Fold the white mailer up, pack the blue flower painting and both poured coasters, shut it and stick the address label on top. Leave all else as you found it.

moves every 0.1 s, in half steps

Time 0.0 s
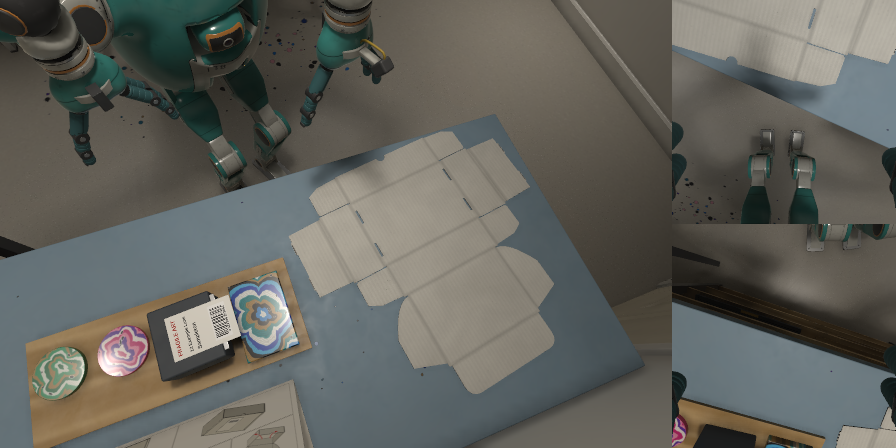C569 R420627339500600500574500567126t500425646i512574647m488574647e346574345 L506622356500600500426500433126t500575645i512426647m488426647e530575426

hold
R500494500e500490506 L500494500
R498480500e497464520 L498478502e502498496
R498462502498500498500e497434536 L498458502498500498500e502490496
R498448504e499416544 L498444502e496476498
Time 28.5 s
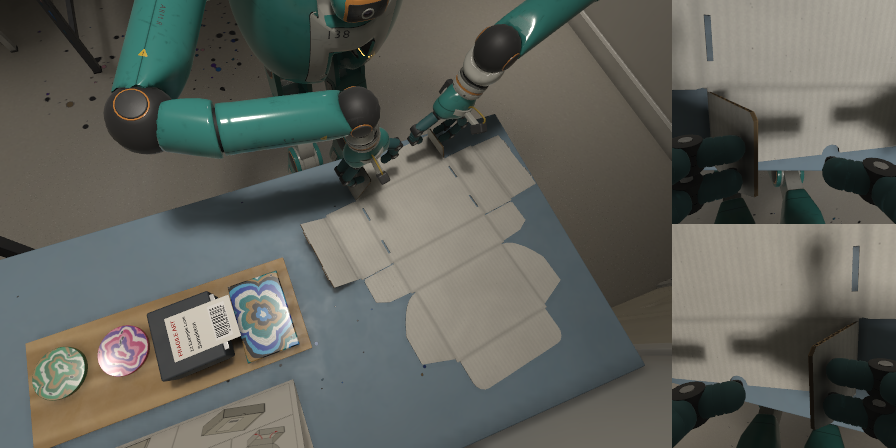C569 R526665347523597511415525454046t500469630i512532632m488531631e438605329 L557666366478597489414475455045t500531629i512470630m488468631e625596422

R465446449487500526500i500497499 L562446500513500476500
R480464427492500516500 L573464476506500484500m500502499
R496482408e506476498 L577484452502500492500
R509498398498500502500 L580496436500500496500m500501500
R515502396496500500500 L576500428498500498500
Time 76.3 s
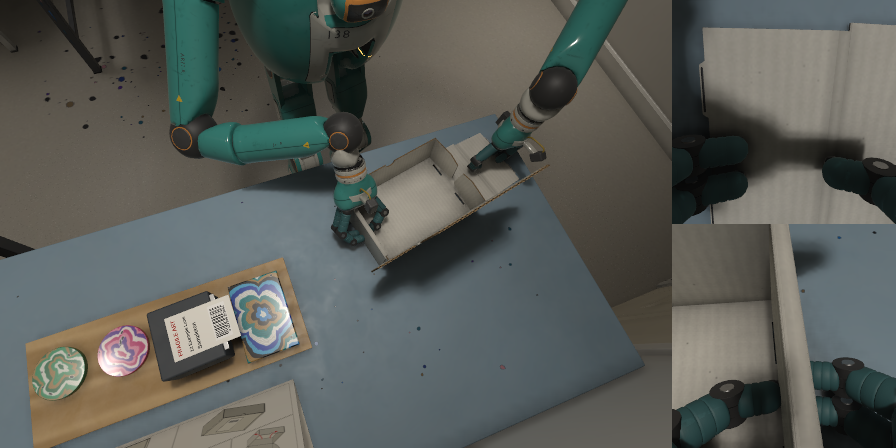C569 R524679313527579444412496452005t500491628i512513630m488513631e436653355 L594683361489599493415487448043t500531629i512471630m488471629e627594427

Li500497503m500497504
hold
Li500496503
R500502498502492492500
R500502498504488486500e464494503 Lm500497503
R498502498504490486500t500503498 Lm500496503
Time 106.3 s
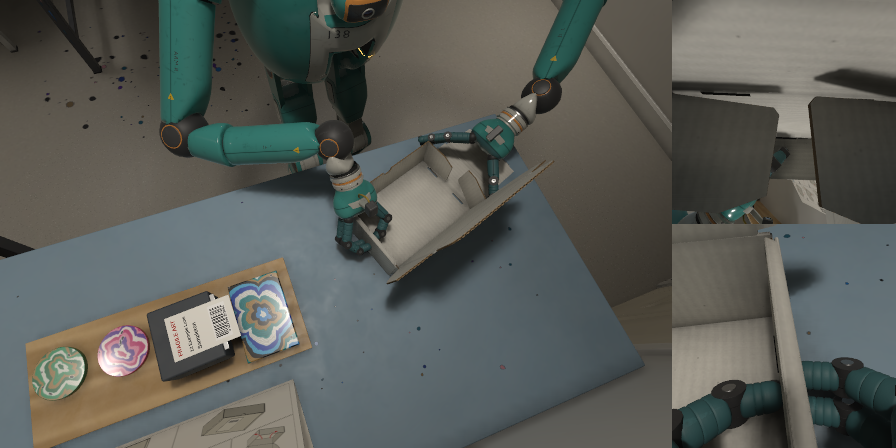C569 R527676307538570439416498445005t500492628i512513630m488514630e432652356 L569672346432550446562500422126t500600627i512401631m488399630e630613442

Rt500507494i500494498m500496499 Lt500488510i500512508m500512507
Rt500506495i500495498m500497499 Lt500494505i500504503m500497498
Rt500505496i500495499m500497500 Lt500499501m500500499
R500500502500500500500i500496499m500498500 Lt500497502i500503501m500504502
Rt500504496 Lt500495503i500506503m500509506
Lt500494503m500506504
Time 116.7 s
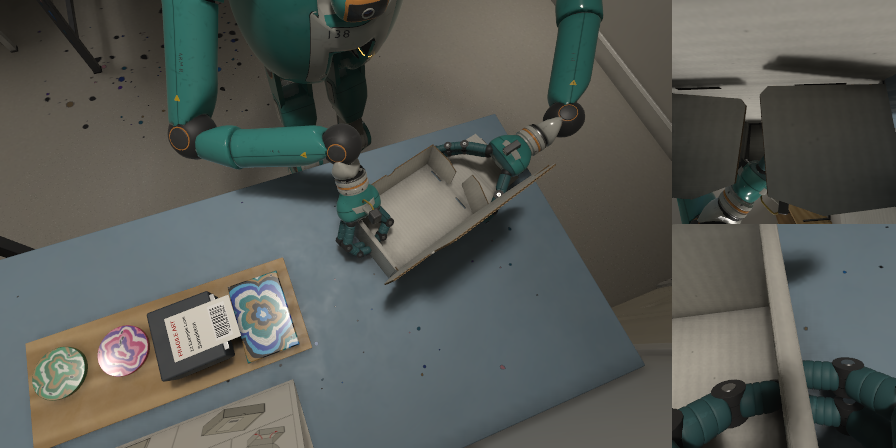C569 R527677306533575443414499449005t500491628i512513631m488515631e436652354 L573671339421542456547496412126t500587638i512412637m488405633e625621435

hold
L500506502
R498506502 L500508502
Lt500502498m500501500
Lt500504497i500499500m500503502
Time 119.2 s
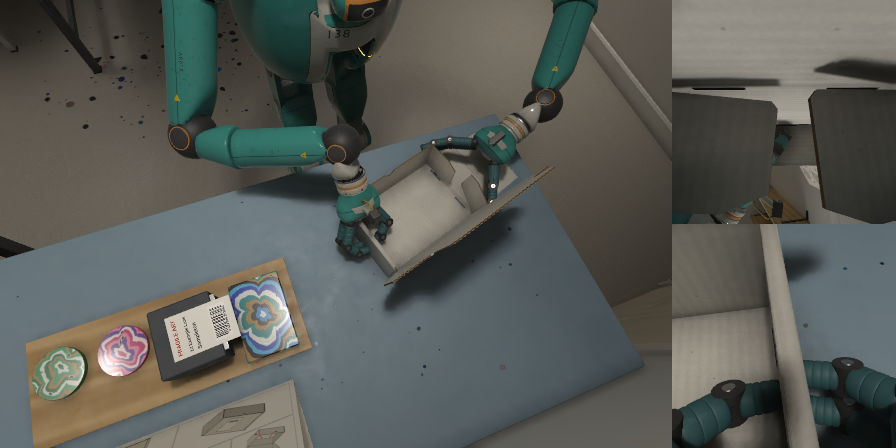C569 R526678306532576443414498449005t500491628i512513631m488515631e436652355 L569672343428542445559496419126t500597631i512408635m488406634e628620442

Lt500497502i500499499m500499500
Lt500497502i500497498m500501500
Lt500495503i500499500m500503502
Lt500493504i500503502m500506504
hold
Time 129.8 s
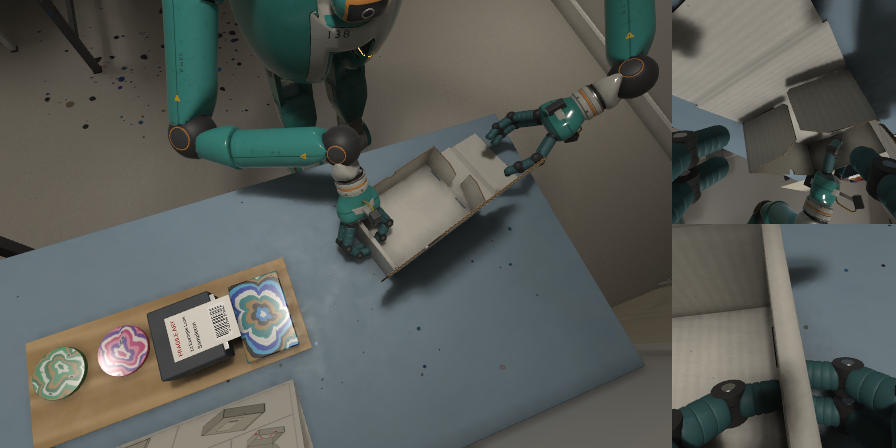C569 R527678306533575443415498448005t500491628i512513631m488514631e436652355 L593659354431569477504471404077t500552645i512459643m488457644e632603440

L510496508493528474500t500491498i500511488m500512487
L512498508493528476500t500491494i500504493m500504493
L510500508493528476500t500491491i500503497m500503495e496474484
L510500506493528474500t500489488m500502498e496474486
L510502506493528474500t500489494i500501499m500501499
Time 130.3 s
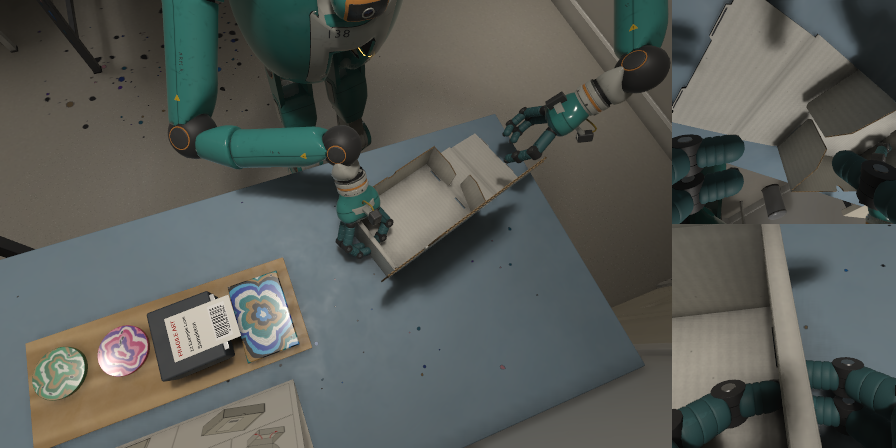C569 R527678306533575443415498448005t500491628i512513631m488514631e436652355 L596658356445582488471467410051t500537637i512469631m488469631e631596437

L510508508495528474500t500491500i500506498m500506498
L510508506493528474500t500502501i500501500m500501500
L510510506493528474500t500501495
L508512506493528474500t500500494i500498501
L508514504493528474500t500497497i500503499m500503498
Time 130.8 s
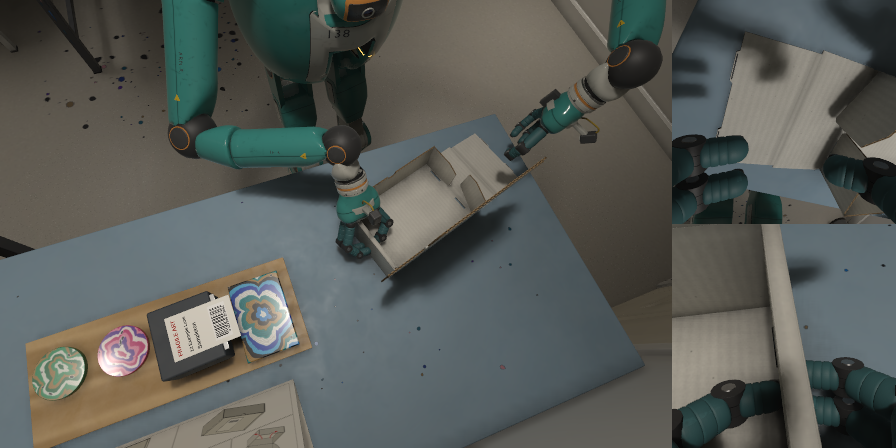C569 R527678306533575443415498448005t500491628i512513631m488514631e436652355 L599661359464593494442472424044t500532631i512471630m488471631e630593435

L506514502493528474500t500500499i500499500m500499500
L506516504493528476500t500500499m500499500
L506516504493526476500t500500499
L506520504493524476500
L504536502494518482500
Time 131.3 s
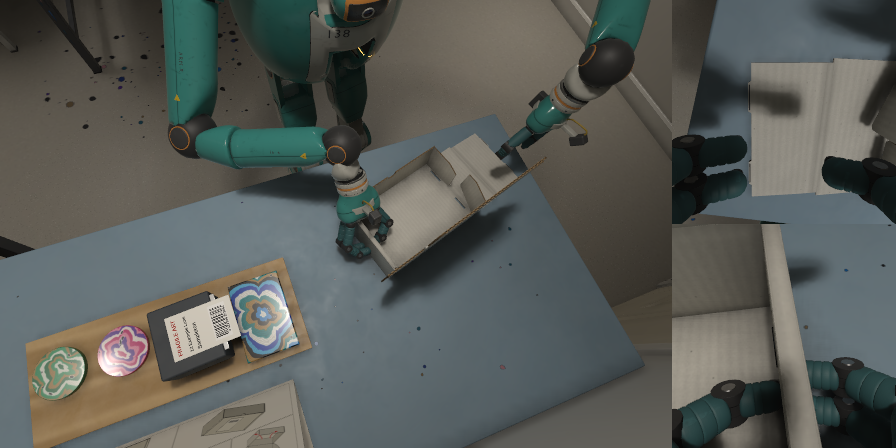C569 R527678306533575443415498448005t500491628i512513631m488514631e436652355 L601666360485599493419484443043t500531629i512471630m488470630e630592433

L504548502
L504534502500502498500
L502512500
hold
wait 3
L498498500
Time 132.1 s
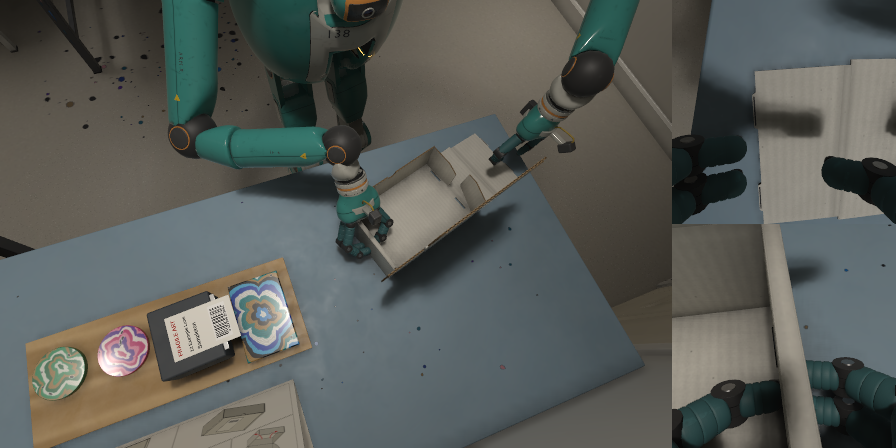C569 R527678306533575443415498448005t500491628i512513631m488514631e436652355 L602673360488599493417486446043t500531629i512471630m488470630e630595433

hold
L500498498
hold
hold
L488534518498494500500
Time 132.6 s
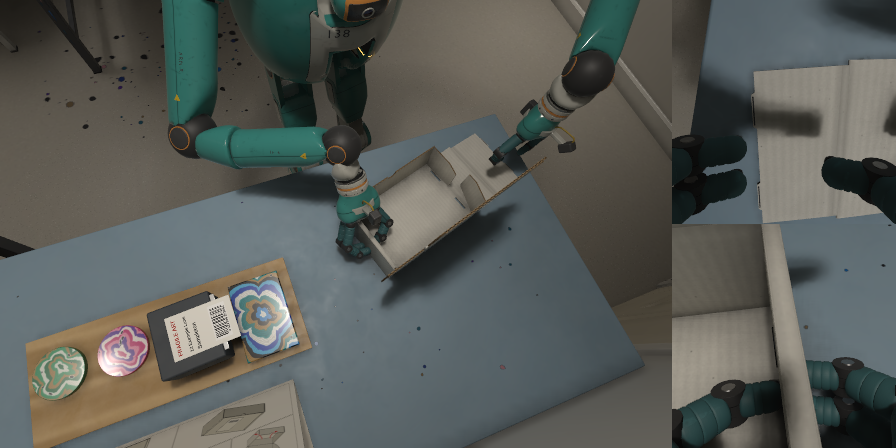C569 R527678306533575443415498448005t500491628i512513631m488514631e436652355 L602672360488599493417486446043t500531629i512471630m488470630e630594433

L475566531498488500500
L481566526
L494542508
L500520500
hold
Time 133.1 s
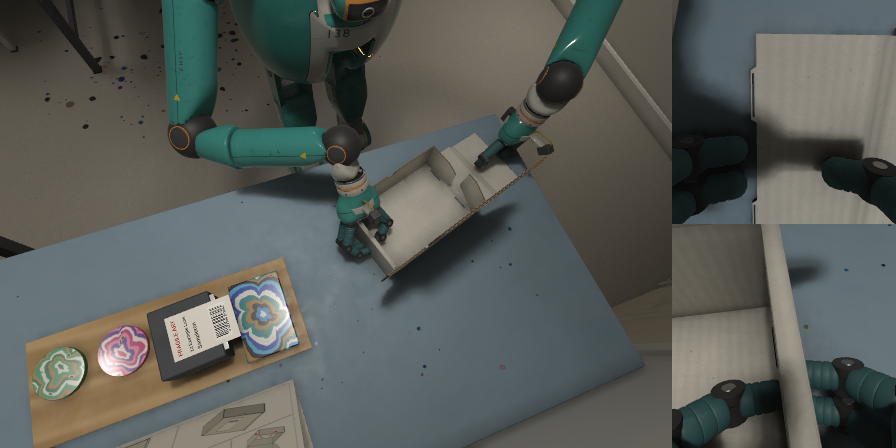C569 R527678306533575443415498448005t500491628i512513631m488514631e436652355 L599684364489599491420486442043t500531629i512471630m488471629e630600435

hold
L490506496i500499502m500499502
L484502490i500498502
Ri500496499 L484502490500500502500m500499502
L490500492m500499502e498496490
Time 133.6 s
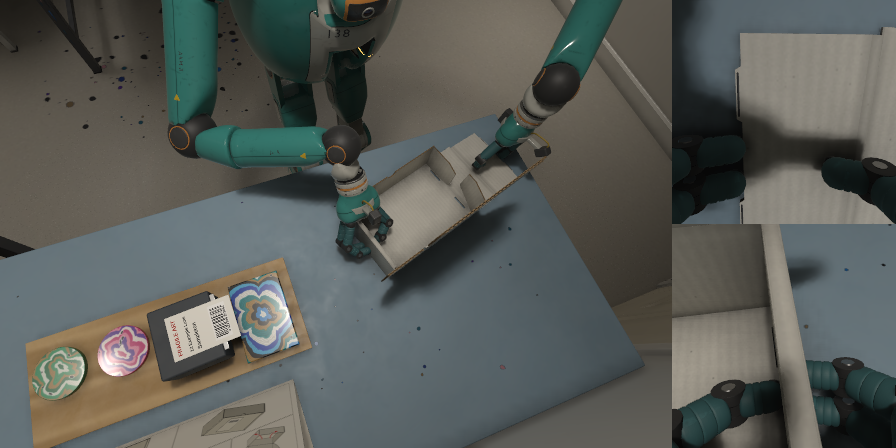C569 R527678306533575443415498448005t500491628i512513631m488514631e436652355 L597683363490599492420487442044t500531629i512469630m488470630e629600433

L492500494
L494498496i500501501
L494492496m500502501
L494484496i500503500
L492474496m500503500
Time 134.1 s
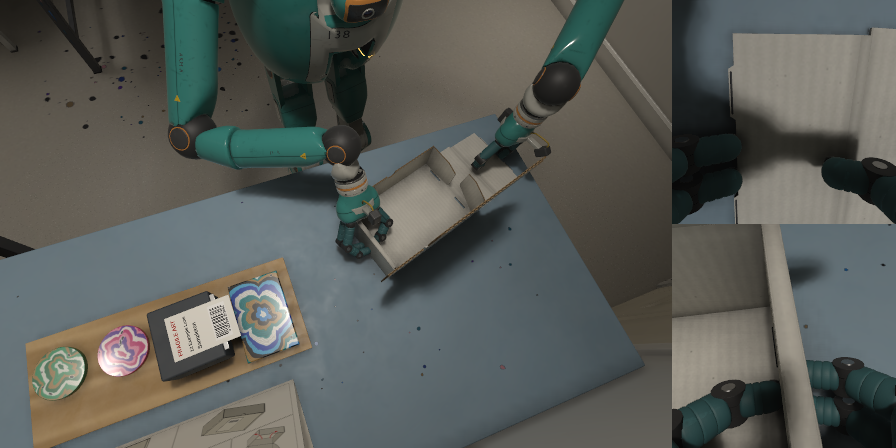C569 R527678306533575443415498448005t500491628i512513631m488514631e436652355 L596682362489599492420486442047t500531629i512467632m488467632e629599432

L490466492i500505499m500504499
L484460488498500502500m500505499
L478458483498500504500i500506498m500505498
L471458479498500506500m500506498
L463462473496502506500i500507497
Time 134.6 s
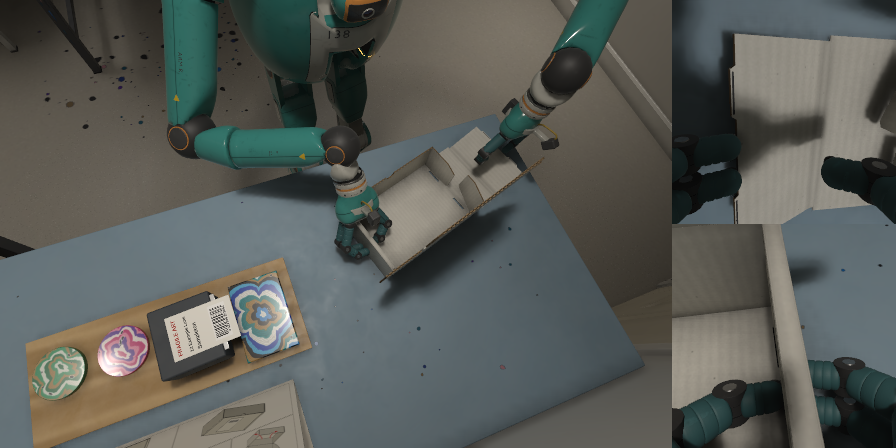C569 R526678306533575443414498448005t500492628i512514631m488515631e436652355 L593672360488599491420485441046t500531629i512467632m488467632e629594431

L455468469494502508500i500507498m500507498
L453476467494502508500i500508498
L467494479i500507499m500507499
L490506496500500504500
L525514521i500502501m500501501
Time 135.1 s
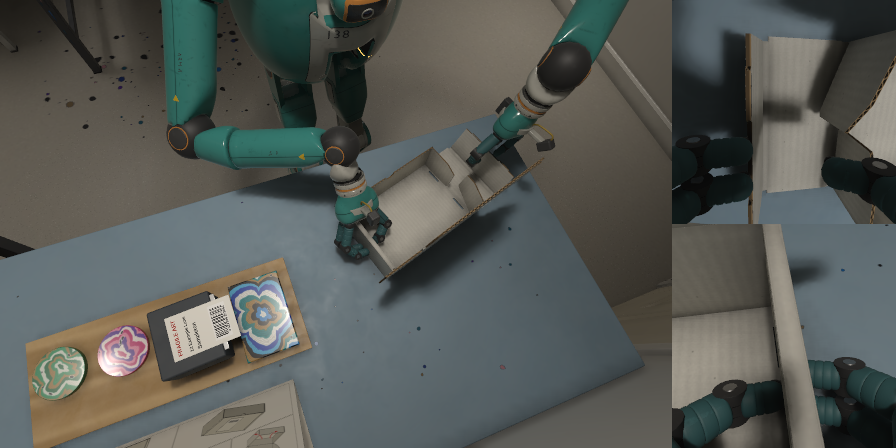C569 R526678306533575443415498448005t500492628i512514631m488515631e435652355 L585666354484598488421480442039t500531629i512475628m488475628e627593427

Ri500494498m500493496 L555522541i500499502m500498502
L561542546i500498503m500497503
L555558539i500497502m500496502
L535564525i500496501
L518558510m500497500e500520506
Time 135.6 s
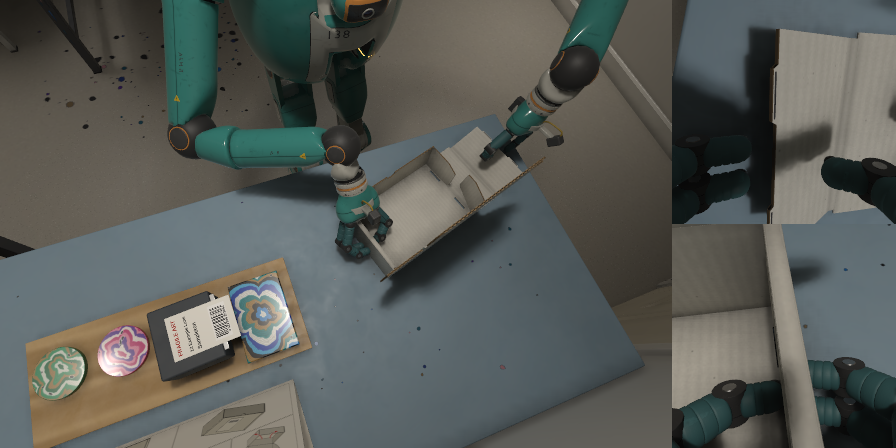C569 R526678306533575443415498448005t500492628i512514631m488515631e436652355 L598677364483598488421479442041t500531629i512473631m488472631e632598438

L506536504
L502514502
hold
hold
hold
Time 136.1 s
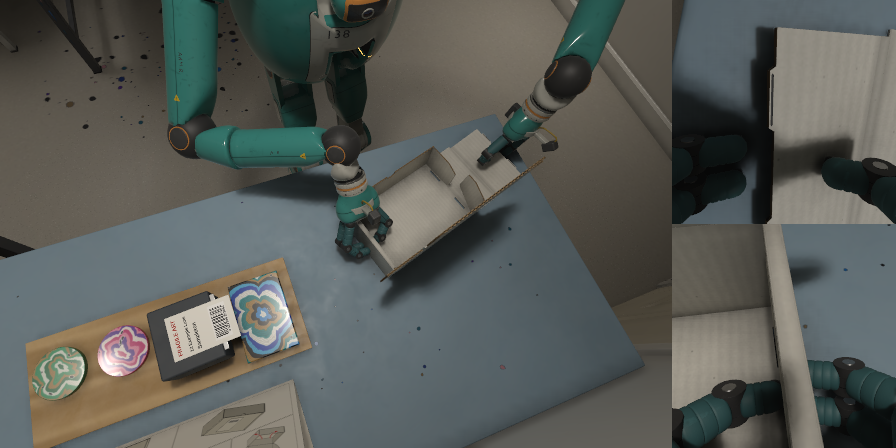C569 R526678306533575443415498448005t500492628i512514631m488515631e436652355 L599682365483598488421479442043t500531629i512471631m488470631e631599438

hold
L502474498
L504450496500498496500t500501501
L504452492496494486500t500500501
L500476488497490476500
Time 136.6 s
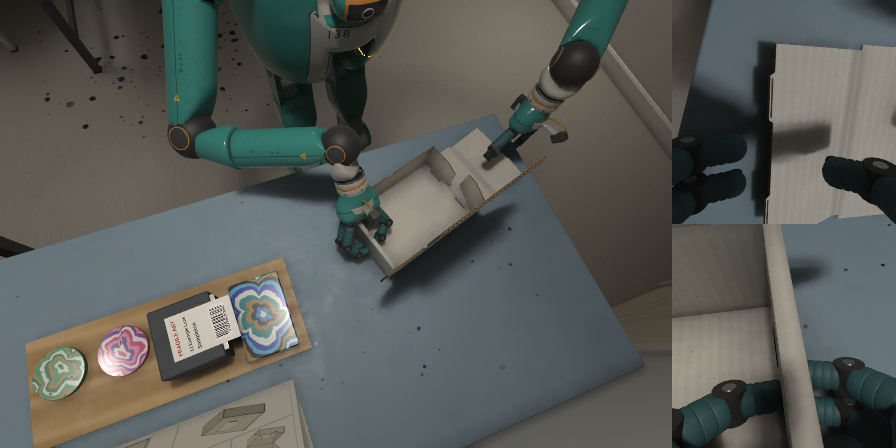C569 R526678306533575443415498448005t500492628i512514631m488515630e436652355 L600674364490599486421484440044t500531630i512471631m488470631e632595438

L498486484497486470500
L499490480495484468500
L499492480495486470500t500500499
L498494482495486470500
L496496482495486468500
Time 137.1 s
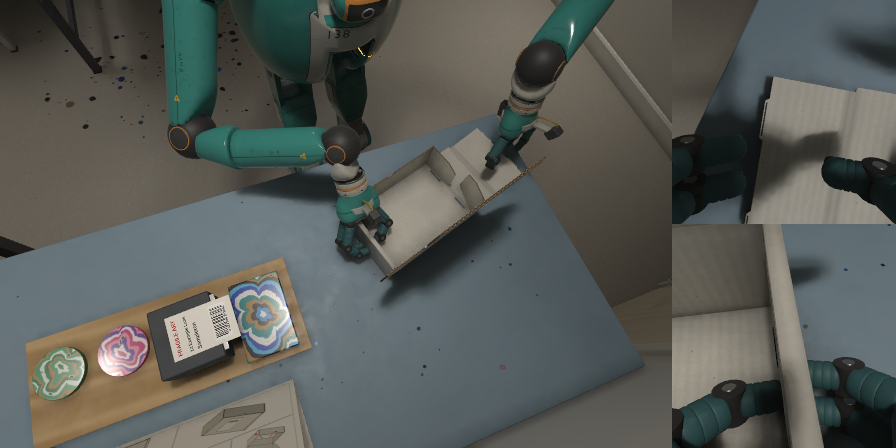C569 R526678306533575443415498448005t500492628i512514631m488515630e436652355 L600672359517597483427501431043t500531629i512470631m488470631e628592429

L496502482495484468500
L494508482495484470500
L494514484495486468500
L492516484495486468500
L490518484497486472500
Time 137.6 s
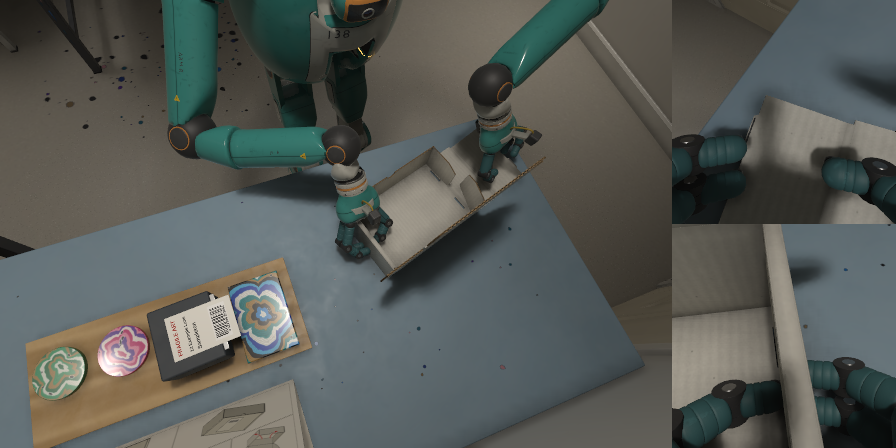C569 R526678306533575443415498448005t500492628i512514631m488515630e436652355 L599674354550585483442518421044t500531629i512470631m488470631e620596415

L490516486498492482500
L486512486
L472508489500496498500
L456504493500490500500
L448502493498480502500
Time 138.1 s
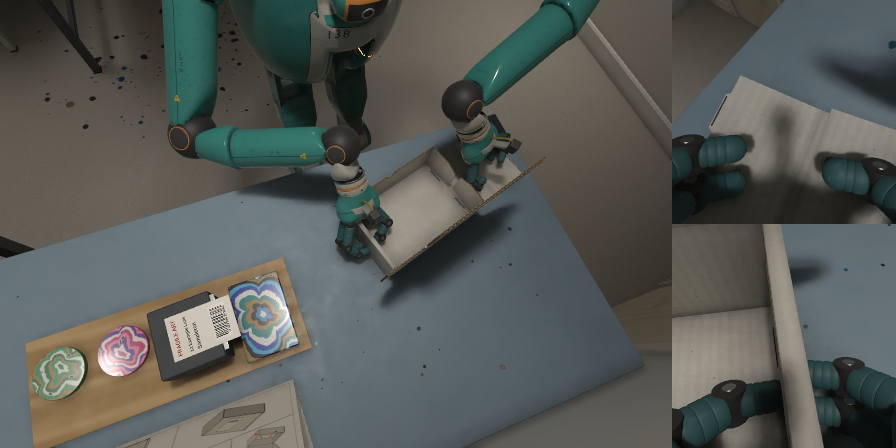C569 R526678306533575443415498448005t500492628i512514631m488515630e436652355 L593676351555582486448521417044t500531629i512470631m488470631e612600407

L448500491498470502500e451512459
L456500489500470500500
L468498489500474500500
L476500491500476500500
L476502491500476500500
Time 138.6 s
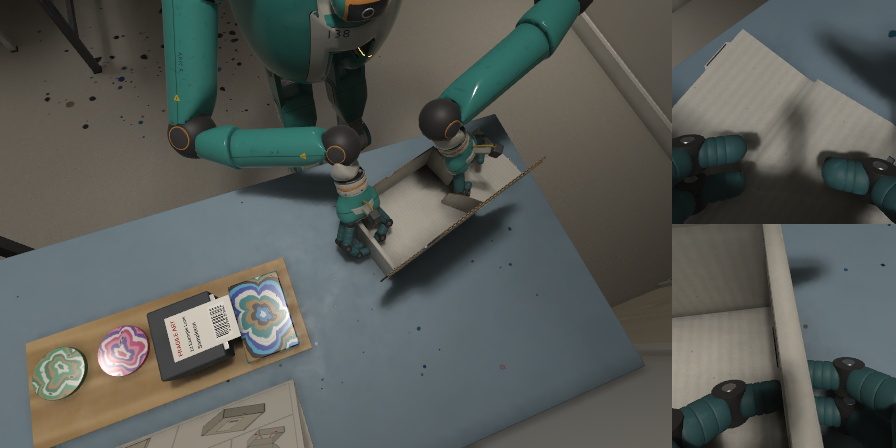C569 R526678306533575443415498448005t500492628i512514631m488515630e436652355 L582676349557582501473520406044t500531629i512470631m488470631e601604398

L474502487500472500500e459502473
L474500485500468500500t500500501e455492471
L484498490500478500500
hold
hold
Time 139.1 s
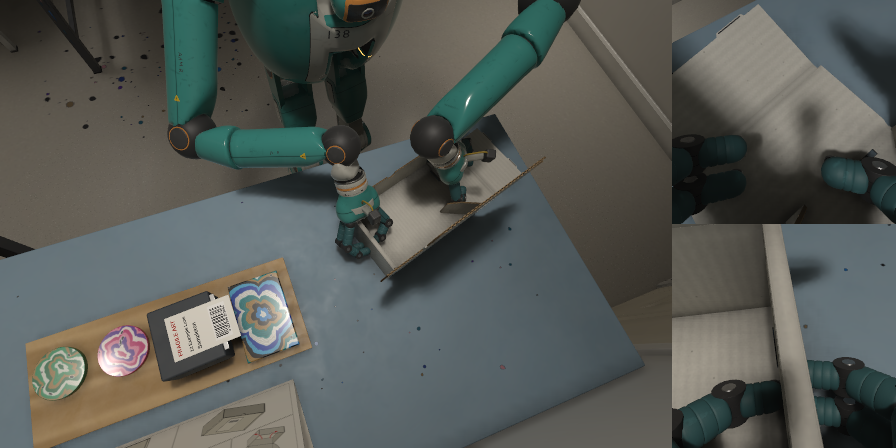C569 R526678306533575443415498448005t500492628i512513631m488515630e436652355 L578676347556582511490521403044t500531630i512470631m488470631e592603393

hold
hold
L502500500500502500500
L518496510500516504500t500500499
L535490523500530508500
L545488529500536508500
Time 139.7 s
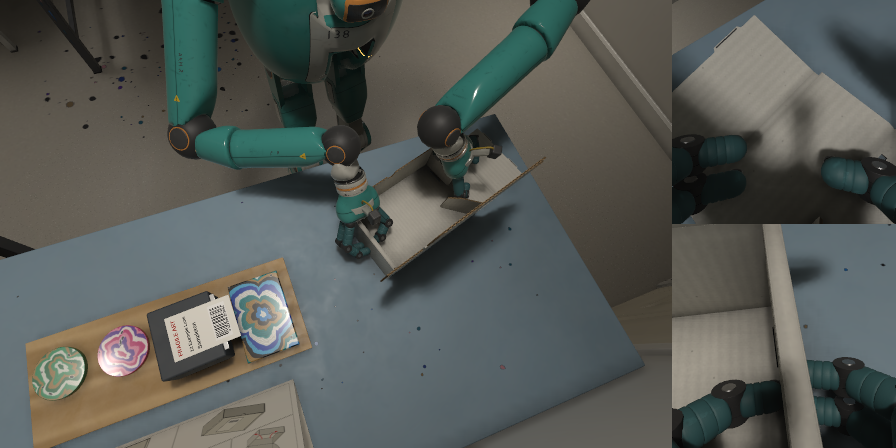C569 R526678306533575443415498448005t500492628i512513631m488515630e436652355 L581675349554584505478520404043t500531629i512470631m488470631e599601397

L541488527502536510500
L537486525502534514500
L533484521499528520500
L530484519501526526500e562488568
L526484519501524528500
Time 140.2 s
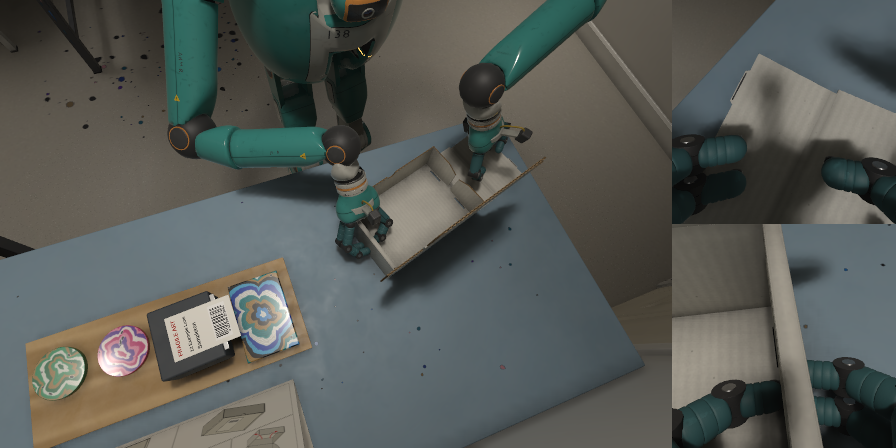C569 R526678306533575443415498448005t500492628i512513631m488515630e436652355 L591671355540591490448513416043t500531629i512470631m488470631e617595412

L524488519501522530500
L522492519501522530500
L520498519503522532500
L520504519501522532500
L520512519501522530500
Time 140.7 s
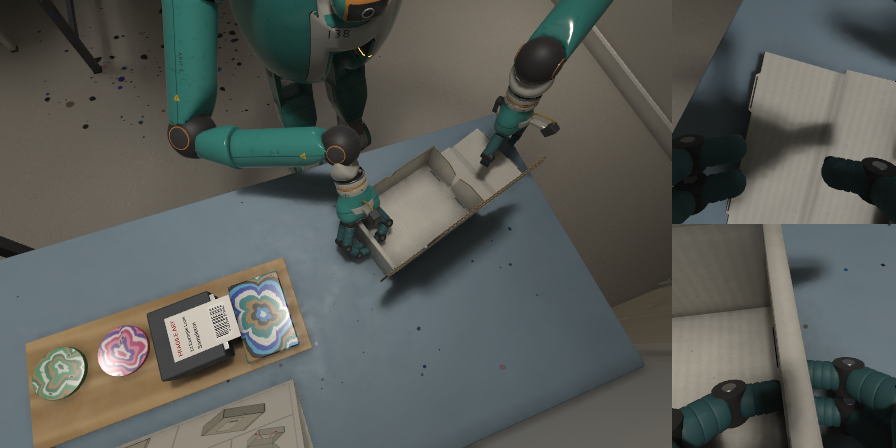C569 R526678306533575443415498448005t500492628i512513631m488515630e436652355 L595669360513598486432499427043t500531629i512470631m488470631e628593430

L518518518501522530500
L515520520501522530500
L516520518501522528500
L510512510502514518500
hold
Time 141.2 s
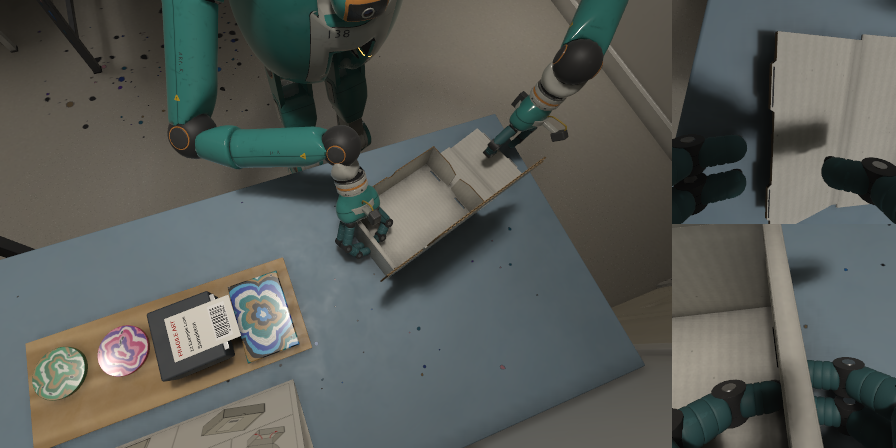C569 R526678306533575443415498448005t500492628i512513631m488515630e436652355 L599674365484598487421479442043t500531629i512470631m488470631e632596440

hold
L500502502500500500500
hold
L500504500
L498516498
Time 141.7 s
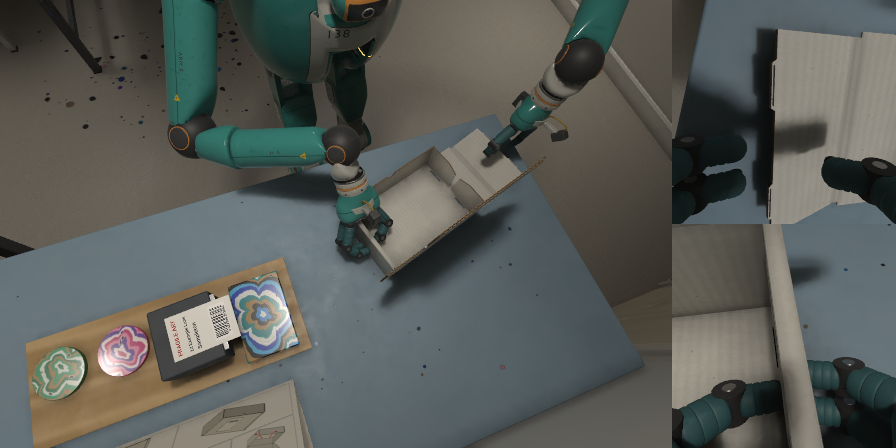C569 R526678306533575443415498448005t500492628i512513631m488515630e436652355 L599674365483598487421479442043t500531629i512470631m488470631e632596440

L496530498
Rm500494498 L496538498
L492534494
L475524479
L459508467
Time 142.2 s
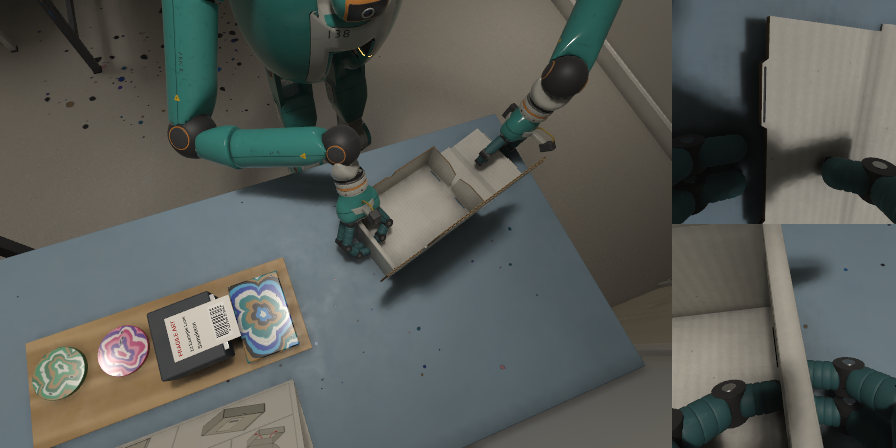C569 R526678306533575443415498448005t500492628i512513631m488515631e436652355 L596682363483598487421479442043t500531629i512470631m488470631e631601437

L463484471
L476460483498500502500
L476436483496500506500
L467422475494500508500
L455422465494500510500e493468478
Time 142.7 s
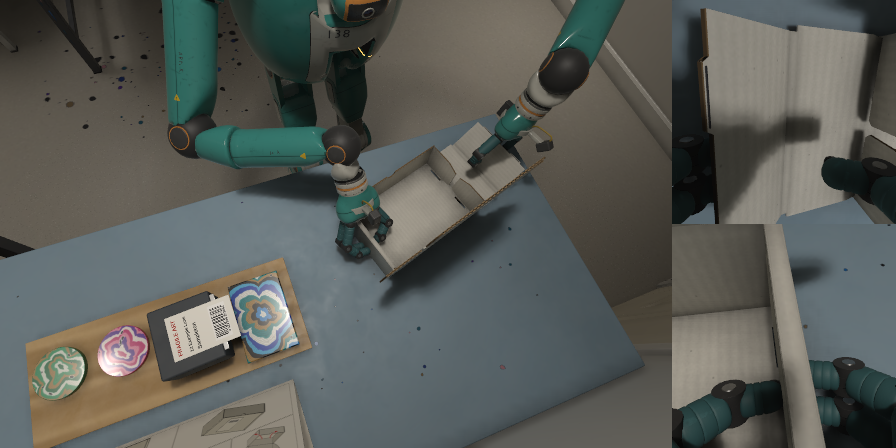C569 R526678306533575443415498448005t500492628i512514631m488515631e436652355 L587670357480597485422475443044t500531629i512470631m488470631e629598432

L443428459494500512500
L435440452492500514500m500501500
L431456450490500514500i500501499
L429472448490500514500
L431484450490500512500i500502499
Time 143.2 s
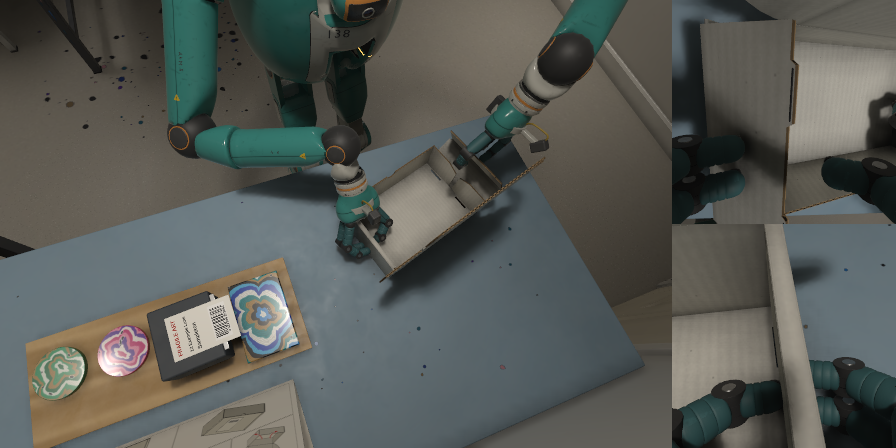C569 R526678306533575443415498448005t500492628i512514631m488514631e436652355 L572656346470593478425463445044t500531629i512469631m488469631e624595422

L435498452492500512500m500502500
L449506461492500510500
L500498498i500500501
L553486537500500498500
L579492558504500494500
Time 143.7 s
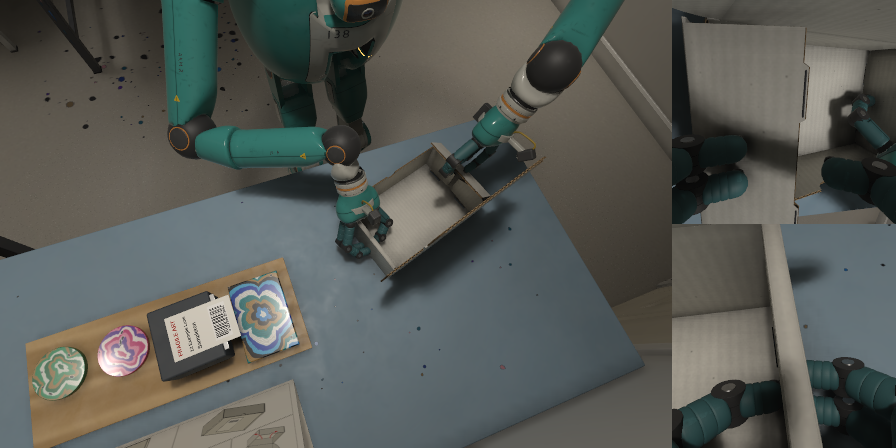C569 R526678306533575443415498448005t500491628i512513631m488514631e436652355 L566654341464589473428455447043t500531629i512470631m488471630e624596421

L580504560508500492500
L579510558508500492500e530480559
L581510558506500490500m500499500
L582504560506500492500
L581496558506500492500
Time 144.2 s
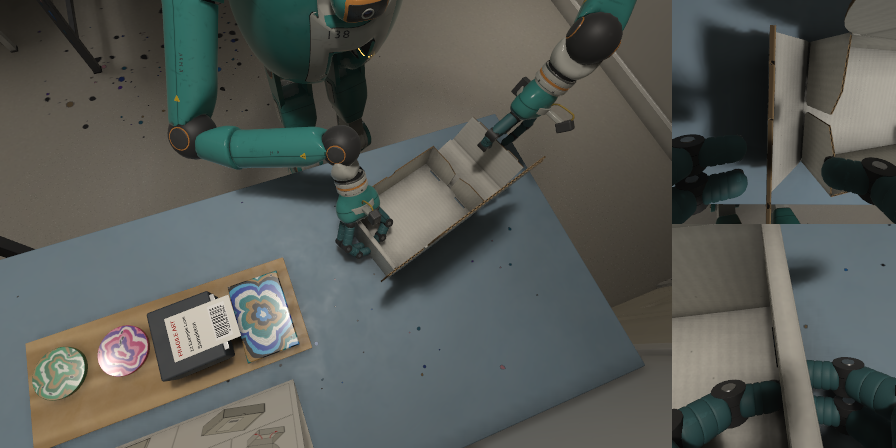C569 R526678306533575443415498448005t500491628i512513631m488514631e436652355 L588655357471593478425464445043t500531629i512470631m488471631e632592439

L577500556506500494500
L571512552506500494500
L547544533
L516570510
L476552481496502506500
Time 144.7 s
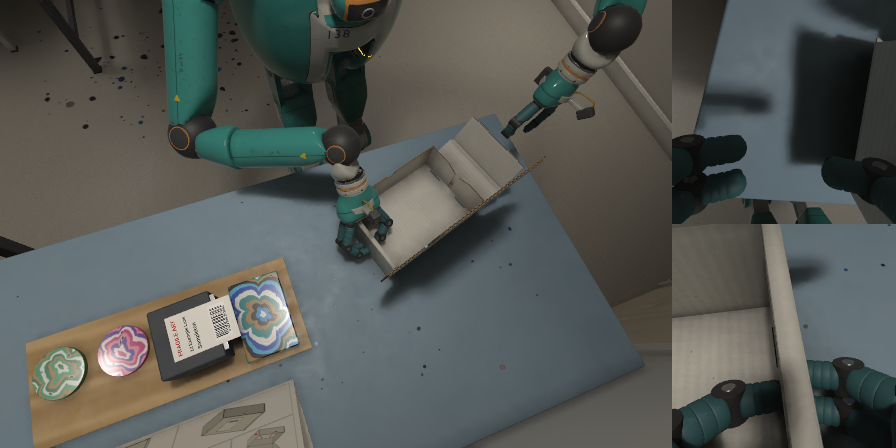C569 R526678306533575443415498448005t500491628i512513631m488515631e436652355 L602663368475595482424469444043t500531629i512470631m488470631e635593449

L445514459490500514500
L433490448486500518500
L431484448486500518500e491512468
L431482450488500516500
L431486450490500512500
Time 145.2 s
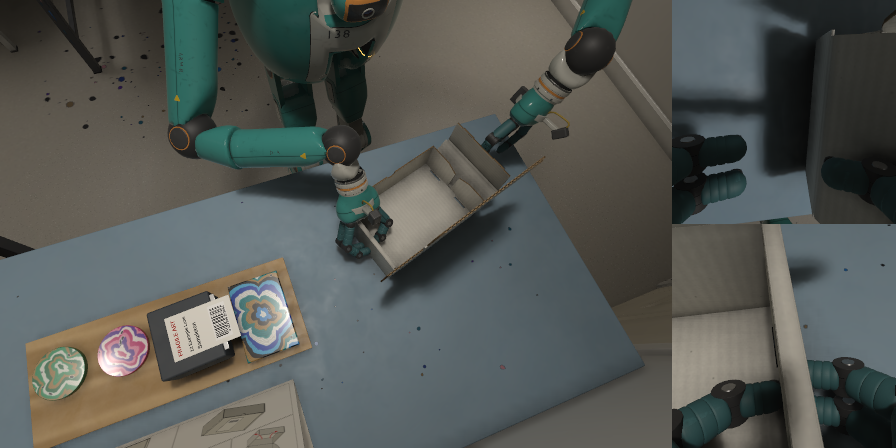C569 R526678306533575443415498448005t500491628i512513631m488514631e436652355 L585662355462588472429452448043t500531629i512470631m488470631e632598441

L431494448488500506500t500501501
L435500450486500498500
L445508457488500488500
L455516463491498480500
L469520475499496472500
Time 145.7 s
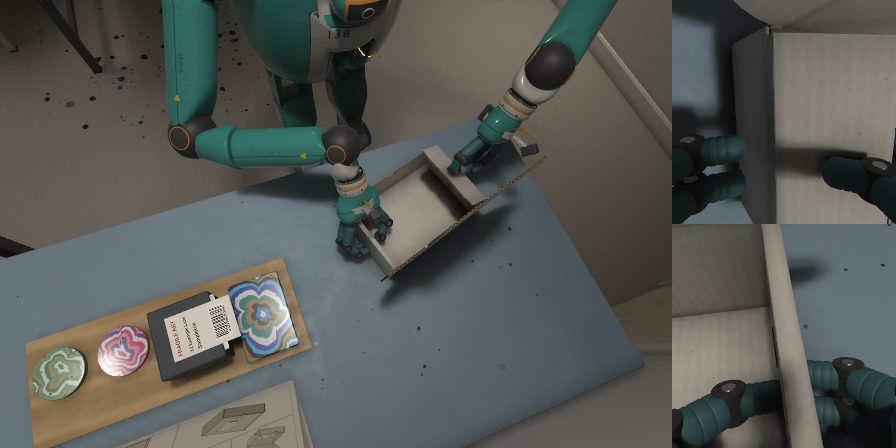C569 R526678306533575443415498448005t500491628i512513631m488514631e436652355 L569663343466586463426451453043t500531629i512470631m488470631e627601428

L482520486509496466500
L492518492513494464500
L498518494513492464500
L502522494511492464500
L504524494507492464500
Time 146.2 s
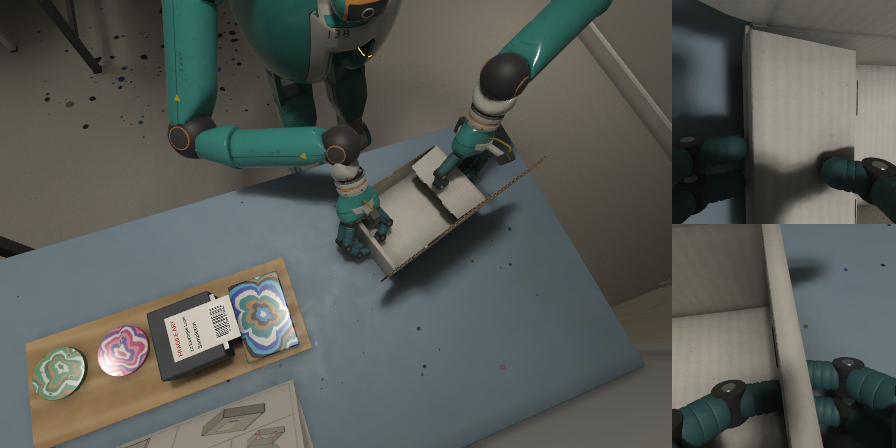C569 R526678306533575443415498448005t500491628i512513631m488514631e436652355 L568668340497595470418480446044t500531629i512470631m488470631e618597413

L504528492505490464500
L504526492503490466500
L502516494501494478500
hold
hold
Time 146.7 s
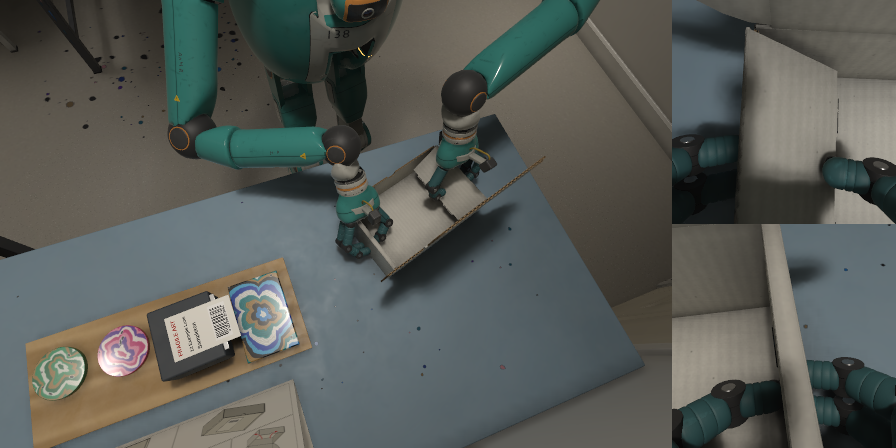C569 R526678306533575443415498448005t500491628i512513631m488514631e436652355 L569673339521594472420500441044t500531630i512470631m488470631e610597404

Li500500499
Lt500499500m500504500
L500508498496500496500m500505500
L502516498490500494500m500501500e498502498
Rt500504498m500494496 L504518500488502492500t500492498i500505499m500504499
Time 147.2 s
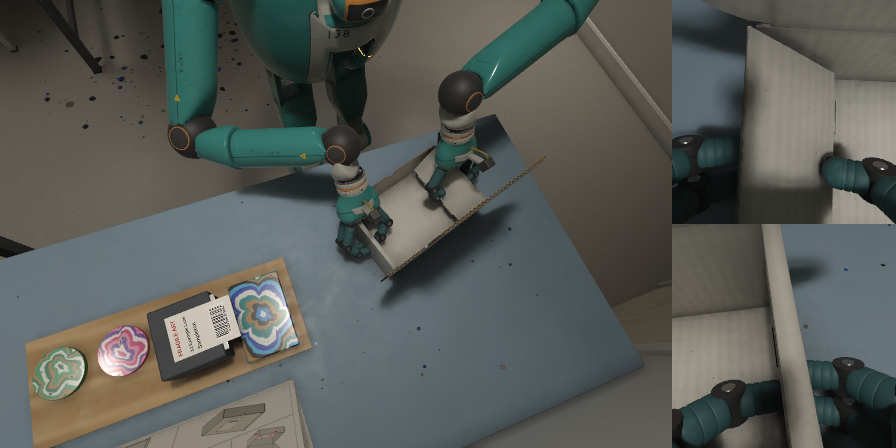C569 R527678306533575443415498448005t500491628i512513631m488514631e436652355 L569674339523592469420500441043t500531629i512470630m488472631e609598404

L506516500488500492500t500486495i500511497m500509496
L506514500488500490500t500482493i500514495m500514494
L506512500488500488500t500487494
L504508502486500488500t500490497i500511497m500511497
L504508502486498488500i500510498m500510499
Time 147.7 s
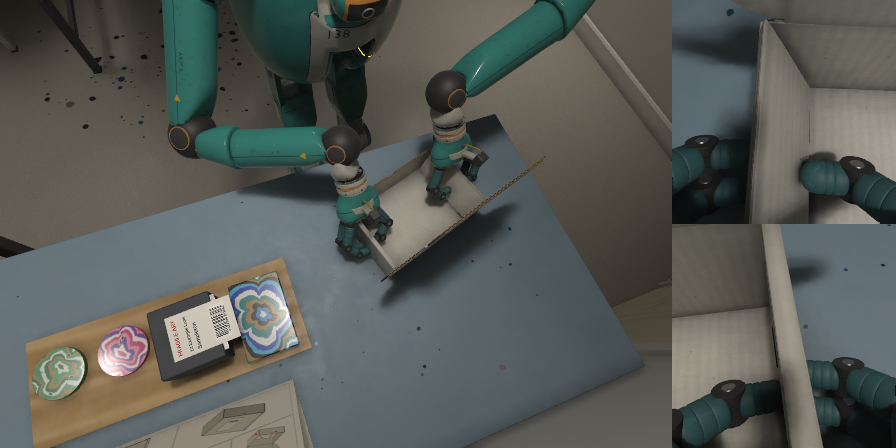C569 R526678306533575443415498448005t500491628i512513631m488514631e436652355 L571676339531585459419501441021t500518625i512479627m488480626e609600404

L506508502486498488500t500492498i500510498m500510499
L508508502486498488500t500490497i500511497m500510499
L510508502488498488500t500489496i500511496m500511498
L510506500490496488500t500488495i500511496
L510506498492496490500t500488495i500510496m500510498
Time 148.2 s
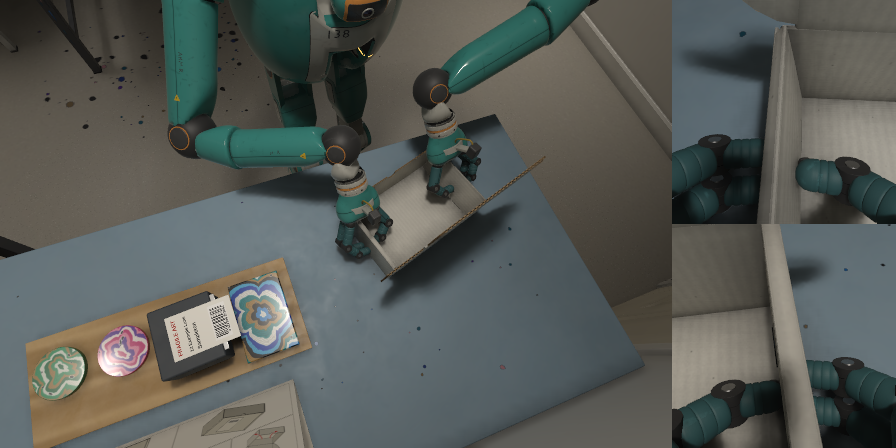C569 R526678306533575443415498448005t500491628i512513631m488514630e436652355 L572677340541576450421502439012t500515627i512486628m488486627e608602403

L510504498494498492500t500488494i500510496
L508504500496498494500t500487494i500510496m500510498
Li500510496
Lt500486493i500511495m500510498
L506504498
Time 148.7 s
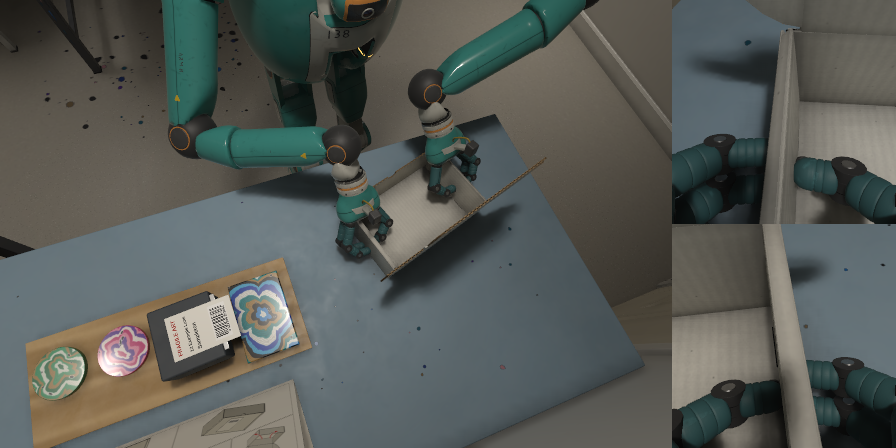C569 R527678306533575443415498448005t500491628i512513631m488514630e436652355 L573676340544573448421503439009t500513628i512487629m488487628e607603403

hold
Lt500485492i500512494m500511497
hold
L506506498498500498500t500488494i500510495m500508498
L506508496494502498500t500491495i500508496m500506499
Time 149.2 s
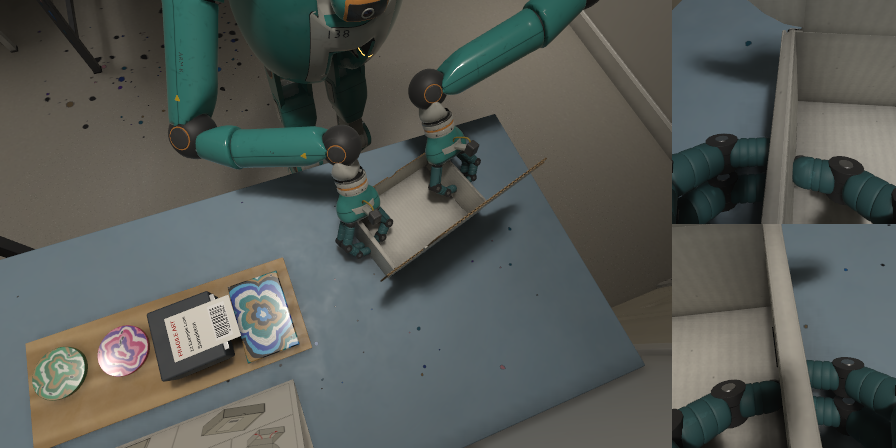C569 R527678306533575443414498448005t500491628i512513631m488514630e436652355 L573676340544573447421503439007t500512628i512488629m488488629e607603403

L506514496490502498500t500492495i500507496m500505499
L506520496488502494500t500494497i500506497m500504500
L504524498490502494500t500495498i500505497
L504530498492502494500i500504499m500504499
L506534498492502494500t500496498i500504499
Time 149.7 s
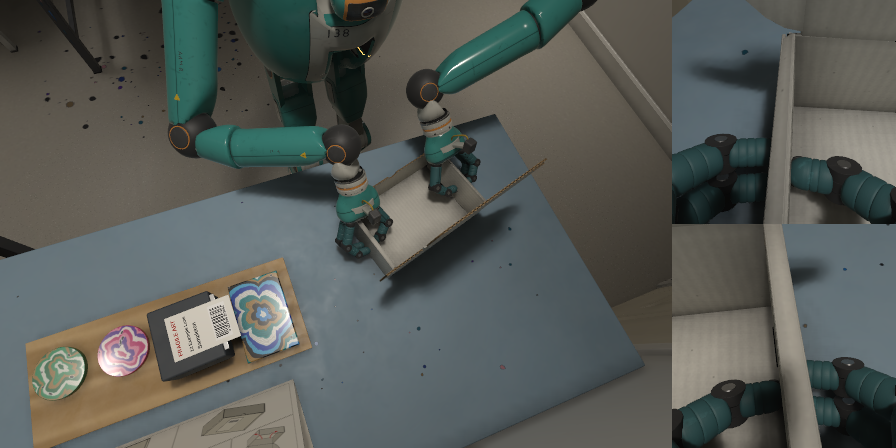C569 R526678306532575443414498448005t500491628i512513631m488514630e436652355 L573677339544568441420500440006t500511627i512488629m488488629e608604404

L506536498i500504499m500504499
L506536500490502494500t500498499i500503499
hold
L506532500t500499499
L506532498490502492500m500504499
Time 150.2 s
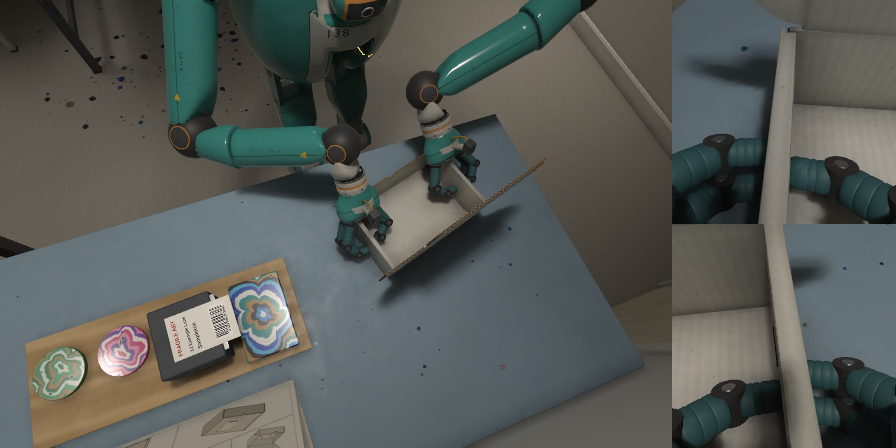C569 R526678306532576443414498449005t500491628i512513631m488514630e436652355 L573678339544568442420500440006t500510627i512487629m488487629e607605404

hold
hold
hold
L506530498488504494500t500499500
L504530498t500501500i500503500m500503500
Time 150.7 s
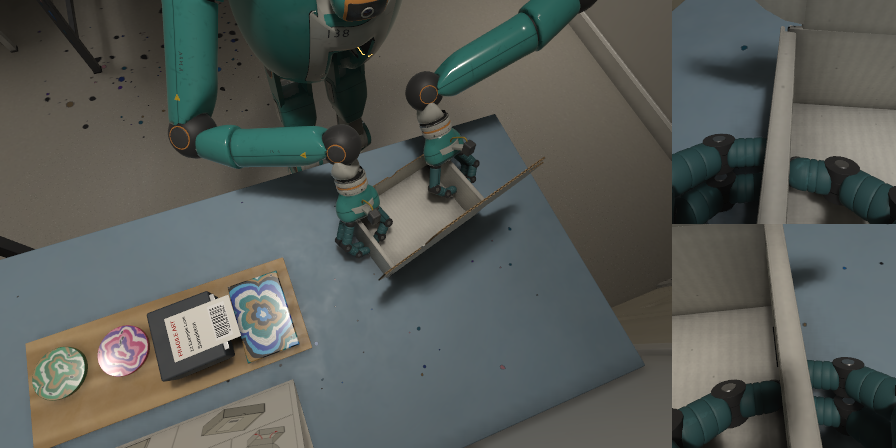C569 R526678306532576443414498449005t500491628i512513631m488514630e436652355 L573678339544568442420500440006t500510627i512487629m488487629e607605404

Lt500501501i500502500m500502500
L504532498
Lt500501501i500502500
Li500502500
Lt500501500m500502500
Lt500501500i500502500
hold
hold
hold
hold
Ri500494497m500495498
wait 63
L506526500492502494500m500503500
